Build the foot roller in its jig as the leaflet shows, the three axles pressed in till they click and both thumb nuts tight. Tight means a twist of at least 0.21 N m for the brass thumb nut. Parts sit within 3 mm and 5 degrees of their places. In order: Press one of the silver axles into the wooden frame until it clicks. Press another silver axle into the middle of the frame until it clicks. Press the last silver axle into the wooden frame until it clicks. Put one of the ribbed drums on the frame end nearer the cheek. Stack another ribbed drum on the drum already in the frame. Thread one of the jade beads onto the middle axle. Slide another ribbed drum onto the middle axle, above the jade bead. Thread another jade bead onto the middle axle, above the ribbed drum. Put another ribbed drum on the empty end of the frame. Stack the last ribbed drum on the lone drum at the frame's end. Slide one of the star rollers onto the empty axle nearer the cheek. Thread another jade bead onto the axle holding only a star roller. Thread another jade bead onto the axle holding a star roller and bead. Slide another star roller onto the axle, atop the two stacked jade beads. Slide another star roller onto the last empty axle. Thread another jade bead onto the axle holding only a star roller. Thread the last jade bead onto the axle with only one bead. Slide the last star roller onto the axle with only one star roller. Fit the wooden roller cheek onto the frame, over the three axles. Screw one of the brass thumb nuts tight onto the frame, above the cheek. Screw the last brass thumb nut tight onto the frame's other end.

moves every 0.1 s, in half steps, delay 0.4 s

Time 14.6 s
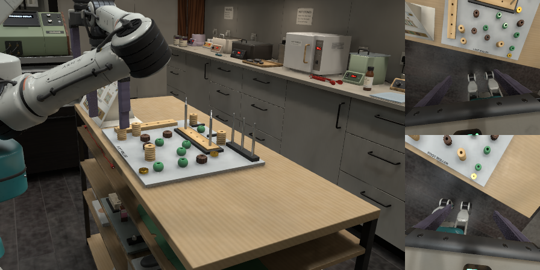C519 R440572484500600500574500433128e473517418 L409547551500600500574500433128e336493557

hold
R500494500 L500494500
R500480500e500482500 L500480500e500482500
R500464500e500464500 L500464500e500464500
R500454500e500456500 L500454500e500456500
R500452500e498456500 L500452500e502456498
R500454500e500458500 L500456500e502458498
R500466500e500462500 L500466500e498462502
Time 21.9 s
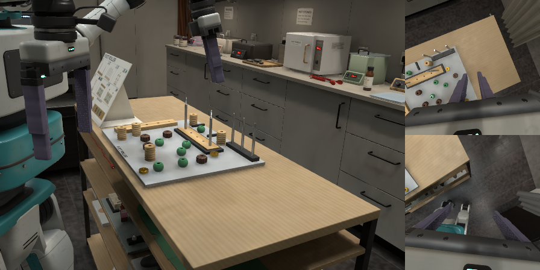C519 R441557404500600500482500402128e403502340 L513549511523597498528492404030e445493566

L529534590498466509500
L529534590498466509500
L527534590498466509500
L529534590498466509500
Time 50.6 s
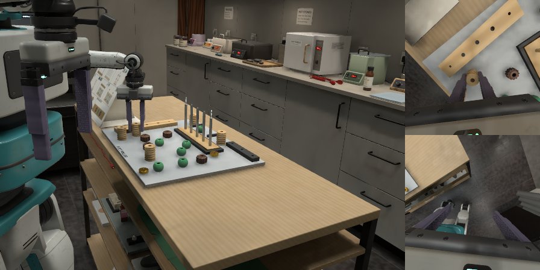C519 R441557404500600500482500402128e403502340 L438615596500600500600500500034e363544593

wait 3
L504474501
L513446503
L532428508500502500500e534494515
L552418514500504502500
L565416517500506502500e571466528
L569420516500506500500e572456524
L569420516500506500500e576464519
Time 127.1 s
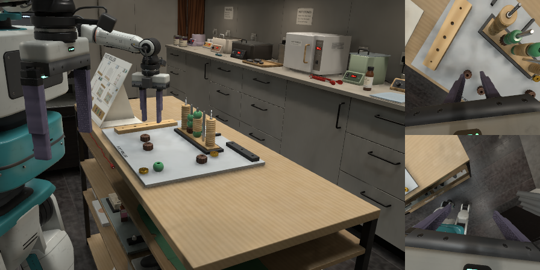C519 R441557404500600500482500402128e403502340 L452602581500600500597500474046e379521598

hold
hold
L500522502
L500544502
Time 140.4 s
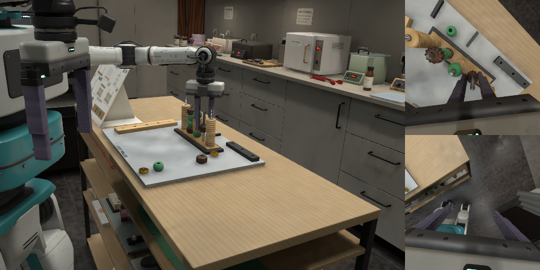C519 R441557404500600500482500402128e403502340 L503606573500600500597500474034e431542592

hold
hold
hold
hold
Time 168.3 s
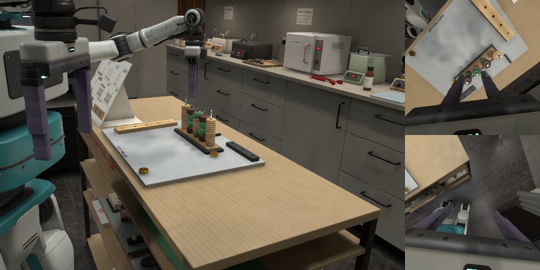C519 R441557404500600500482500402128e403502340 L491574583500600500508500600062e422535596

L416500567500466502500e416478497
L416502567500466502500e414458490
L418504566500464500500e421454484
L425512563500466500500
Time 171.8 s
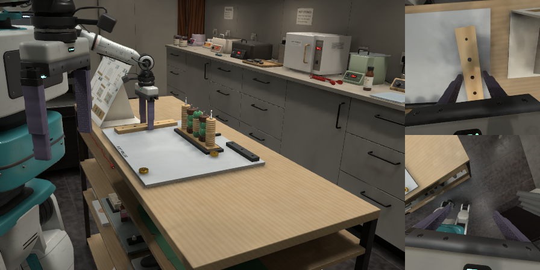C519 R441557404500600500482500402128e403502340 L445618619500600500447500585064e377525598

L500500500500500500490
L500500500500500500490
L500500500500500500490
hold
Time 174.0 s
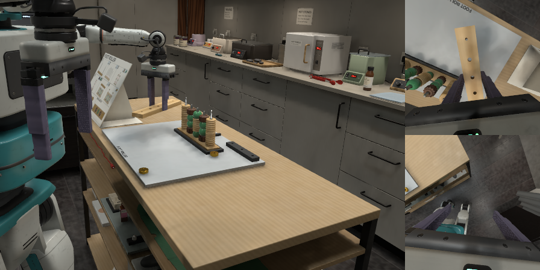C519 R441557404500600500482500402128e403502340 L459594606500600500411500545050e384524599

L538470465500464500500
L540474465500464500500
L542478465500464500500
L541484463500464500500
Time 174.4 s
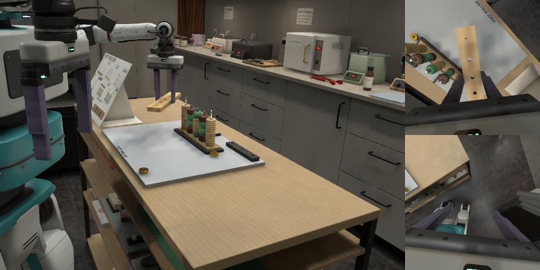C519 R441557404500600500482500402128e403502340 L468584599500600500401500514050e395527600

L543488460500462498500
L543494460500462498500
L543498462500466500500
L536498468500472500500
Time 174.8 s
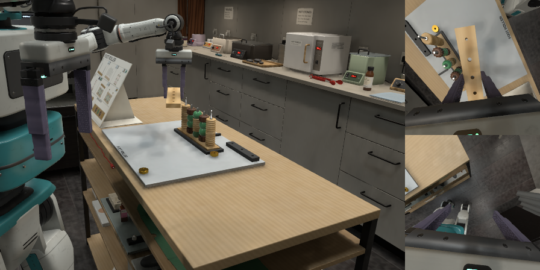C519 R441557404500600500482500402128e403502340 L477579591500600500401500487050e406530600

L526498476500480500500
L512500487500490498500
hold
hold
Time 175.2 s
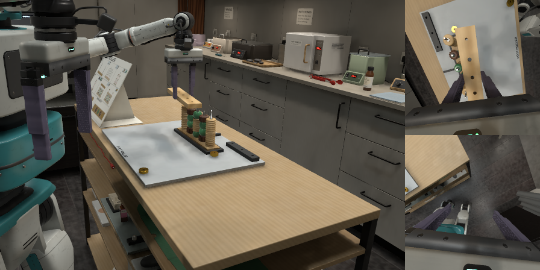C519 R441557404500600500482500402128e403502340 L486578582500600500408500461050e417534597

L500500500
hold
L500500500
L500500500
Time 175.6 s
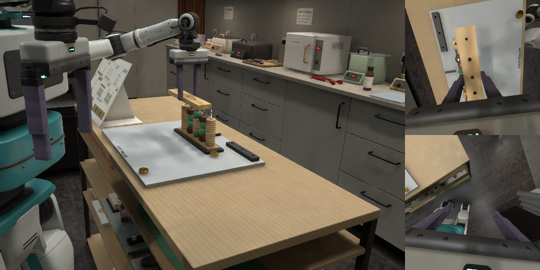C519 R441557404500600500482500402128e403502340 L488578580501600500411500454050e419535597

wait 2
L521500510500498502500
L539500520
L541504522500500500500
L535508519
L521508510
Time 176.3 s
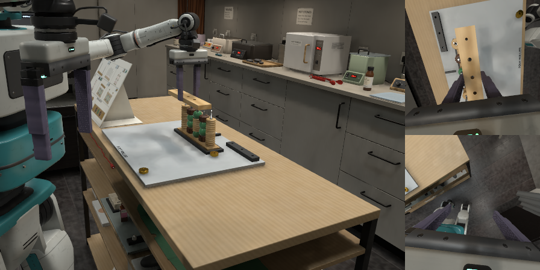C519 R441557404500600500482500402128e403502340 L489578581500600500411500454050e421536596

L507506503
L500506500
L498508500
L500510500
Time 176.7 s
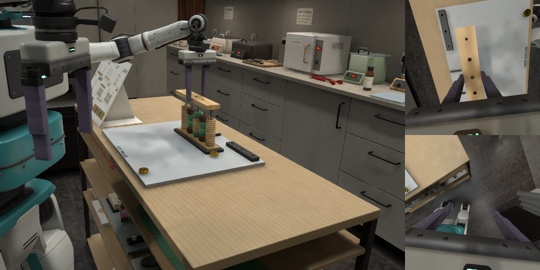C519 R441557404500600500482500402128e403502340 L497580585500600500411499454050e427538594

L500510500
hold
hold
L500500500
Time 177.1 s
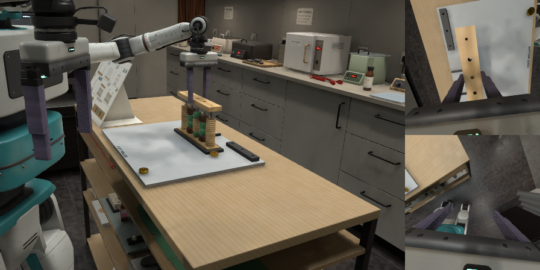C519 R441557404500600500482500402128e403502340 L497581585500600500411500454050e426538594

hold
hold
hold
L500504500
L500512500
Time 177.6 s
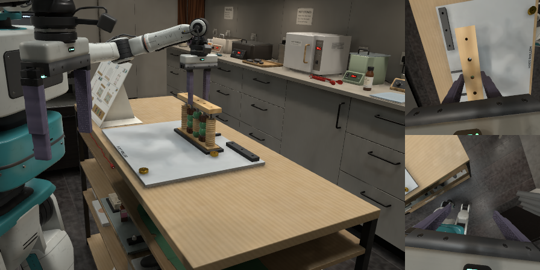C519 R441557404500600500482500402128e403502340 L497583585500600500411500454050e426538594

L498516500
L500516500
L500516500
L500516500
L500512500
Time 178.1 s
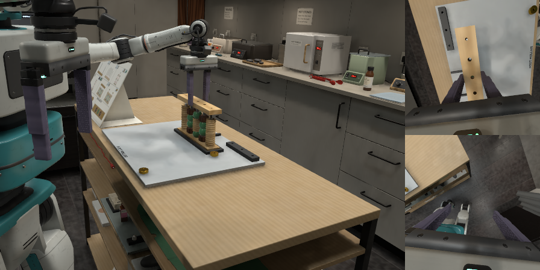C519 R441557404500600500482500402128e403502340 L497585585500600500411500454050e425538595

L500506498
L500502498
L500500500
hold
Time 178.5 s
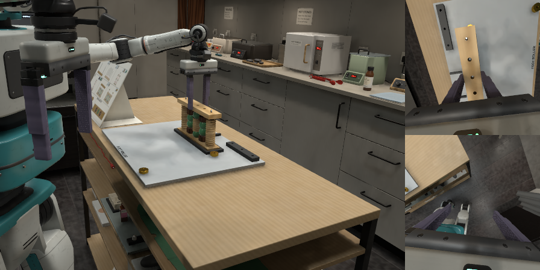C519 R441557404500600500482500402128e403502340 L497588585500600500411500454050e425538595

hold
hold
L500500500500500500510
L500498500500500500508
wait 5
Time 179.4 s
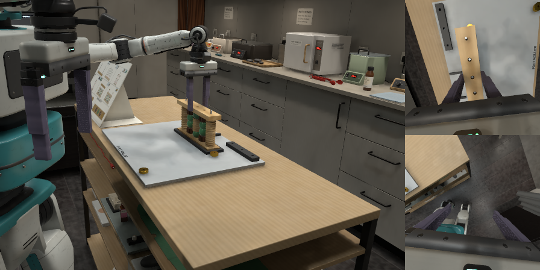C519 R441557404500600500482500402128e403502340 L497589585500600500411500454050e425538595

hold
L500476498
L504454491500500500482
L516456460
L530472428
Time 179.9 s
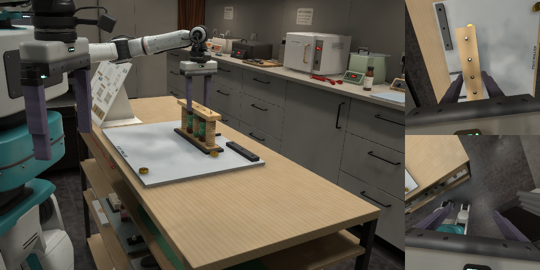C519 R441557404500600500482500402128e403502340 L497588585500600500411500454058e425538595

L536486411e560508467
L539496404e556502466
L537502404e554496464
L538506408e551490463
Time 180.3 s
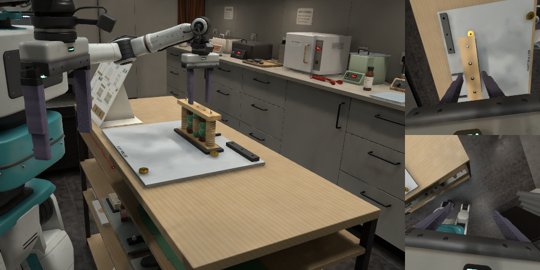C519 R441557404500600500482500402128e403502340 L501580577500600500411500454058e432539591

L532530420e539494469
L525558435
L515582464
L506592489
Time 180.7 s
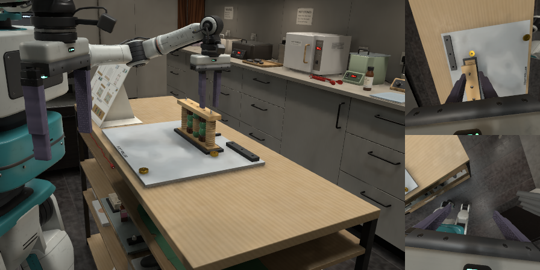C519 R441557404500600500482500402128e403502340 L509580556500600501411500454040e444538583

L500578500
L498556502
L500530500
hold
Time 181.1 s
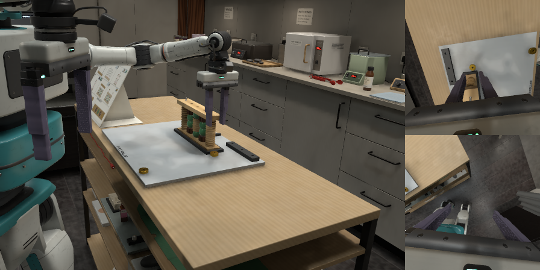C519 R441557404500600500482500402128e403502340 L513596547499600500411500454040e447543580

L500502500
hold
hold
hold
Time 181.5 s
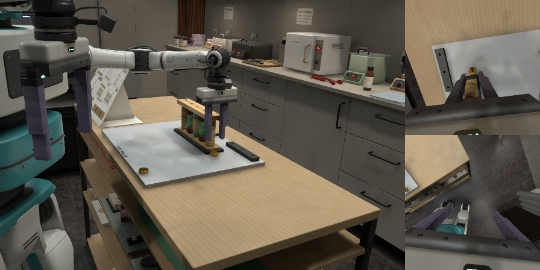C519 R441557404500600500482500402128e403502340 L513604547500600500411500454040e446545581

L500520500
L500544500
L500558500
L500558500
L500542500
L500522500
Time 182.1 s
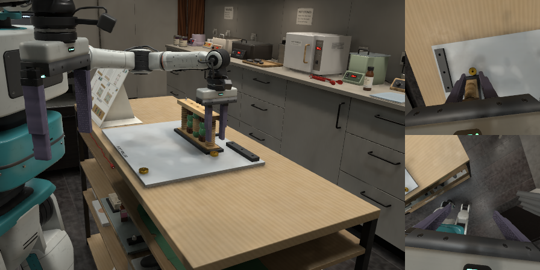C519 R441557404500600500482500402128e403502340 L513606547500600500411500454040e446546581

hold
hold
L500500500500500500460
hold
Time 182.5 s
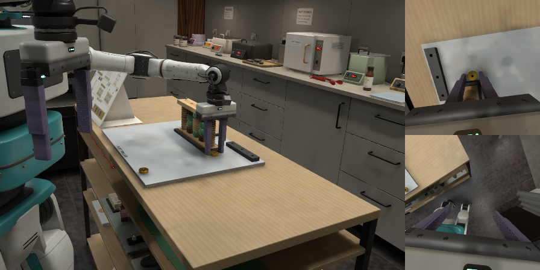C519 R441557404500600500482500402128e403502340 L513618547500600500411500454040e445549581

hold
hold
hold
hold
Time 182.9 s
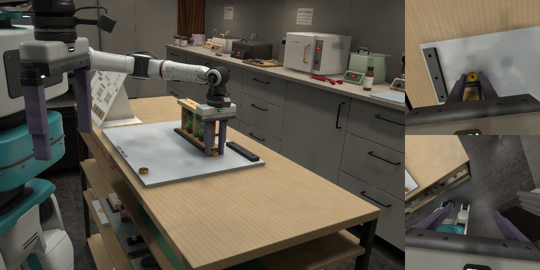C519 R441557404500600500482500402128e403502340 L513618547500600500411500454036e445549581

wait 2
L500474500
L500446500
L500418500
L500402500
L500394500
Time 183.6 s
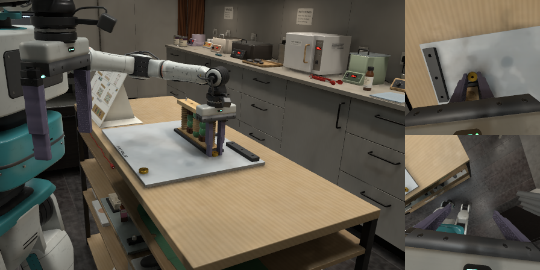C519 R441557404500600500482500402128e403502340 L513616547500600500411500454029e445549581

L500396500
L496398509
L490406521500496500500e501458504
L480436543500482500500e484462520
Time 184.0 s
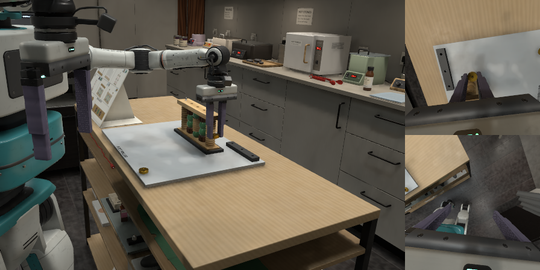C519 R441557404500600500482500402128e403502340 L513599547500600500411500454029e446545581

L472466563500470500500e465480530
L465488577500464500500e453492537
L463498586500464500500
L461500588500464502500
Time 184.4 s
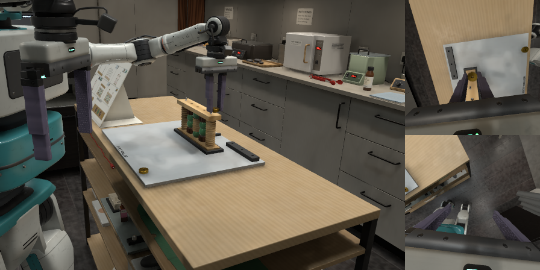C519 R441557404500600500482500402128e403502340 L510577552500600500414500449029e446535582

L461500588500462502500
L461500588500462500500
L461500588500464500500
L459500588500464500500
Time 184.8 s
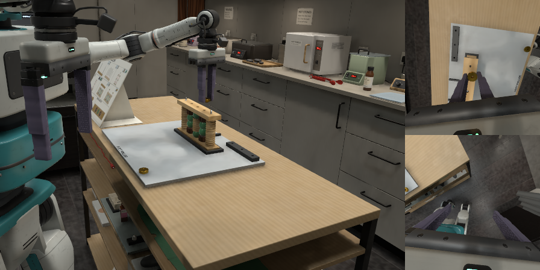C519 R441557404500600500482500402128e403502340 L503575568501600500429500430029e437534588

L459500588502464500500
L461500588502464502500
L464500583500466502500
L474508559500472500500
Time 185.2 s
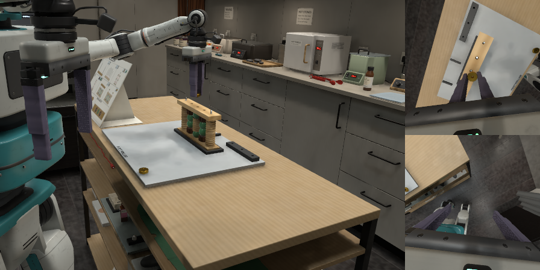C519 R441557404500600500482500402128e403502340 L495575587500600499451499413029e426534594

L485516534502480500500
L495514513502490500500
hold
L500502500
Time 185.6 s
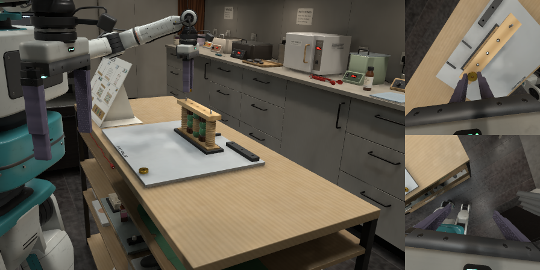C519 R441557404500600500482500402128e403502340 L486576605500600499476499403029e417533598

hold
hold
hold
L500506498
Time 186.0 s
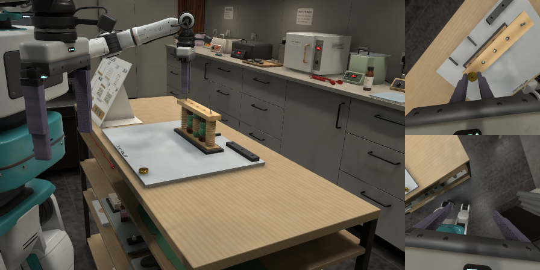C519 R441557404500600500482500402128e403502340 L485578608500600500482500402029e414533598

L500512498
L500514500
L500512500
L500512500
L500514500
L500512500
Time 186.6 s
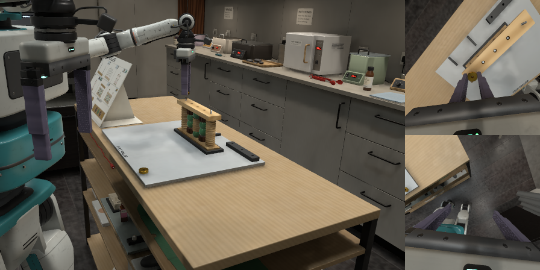C519 R441557404500600500482500402128e403502340 L485580608500600500482500402029e413533599

L500510500
L500508500
L500504500500506500500
L500504500500544502500
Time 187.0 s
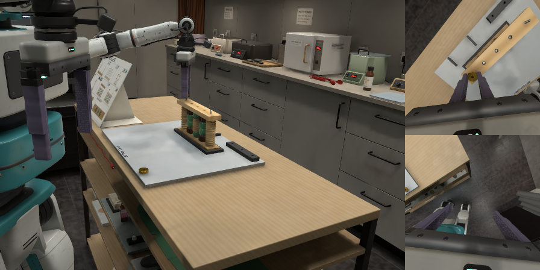C519 R441557404500600500482500402128e403502340 L485583608500600500482500402029e412533599

L500504500500588502500
L500504500500608500500
L500504500500610500500
L500504500500610500500
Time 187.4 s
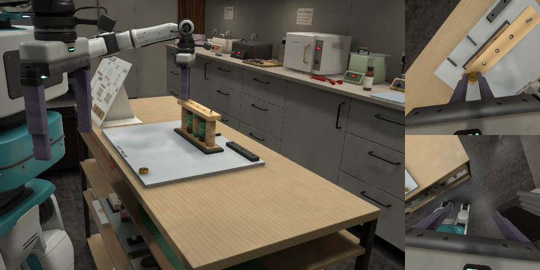C519 R441557404500600500482500402128e403502340 L485584608500600500477500403029e413534599

L500504500500612500500
L500504500500612500500
L500504500500612500500
L500504500500610500500
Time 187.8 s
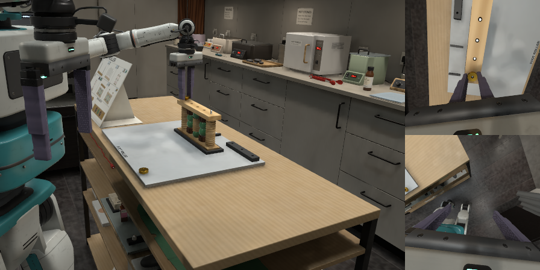C519 R441557404500600500482500402128e403502340 L485584608500600500421500439029e413533599

L500504500500610500500
L500504500500612500500
L500504500500612500500
L500504500500610500500
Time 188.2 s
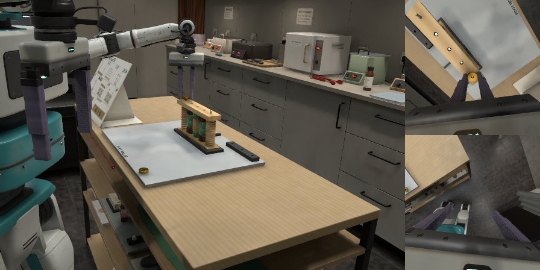C519 R441557404500600500482500402128e403502340 L485584608500600500402500518029e413533599

L500504500500610500500
L500504500500612500500
L500504500500612500500
L500504500500612500500
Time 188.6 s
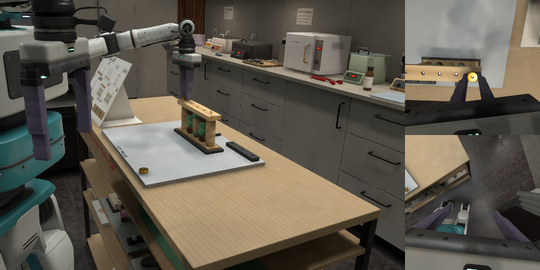C519 R441557404500600500482500402128e403502340 L485584608500600500447500585029e413533599

L500504500500612500500
L500504500500610500500
L500504500500610500500
L500504500500612500500
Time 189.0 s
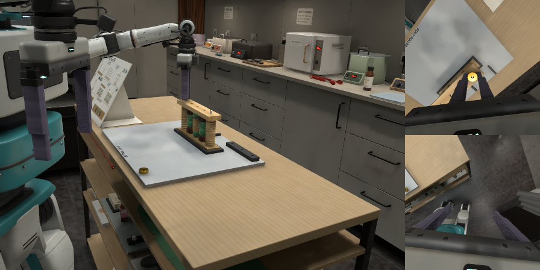C519 R441557404500600500482500402128e403502340 L485584608500600500537500593029e413533599

L500504500500612500500
L500504500500610500500
L500504500500610500500
L500504500500612500500
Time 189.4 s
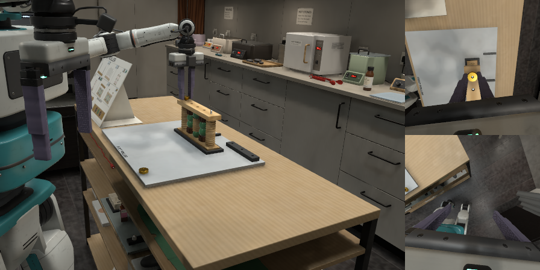C519 R441557404500600500482500402128e403502340 L485584608500600500593500536029e412533599

L500504500500612500500
L500504500500612500500
L500504500500604500500
L500504500500564500500
